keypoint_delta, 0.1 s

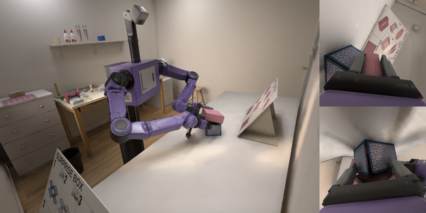R 248 488 846, 69 50 53, -61 0 79, 94. L 291 459 957, 96 25 -14, 28 -94 19, 47. Camera 552, -3 37 93, 100 9 0

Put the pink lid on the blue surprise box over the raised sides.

R501500501501500500501500500 L498500500498510496504489501
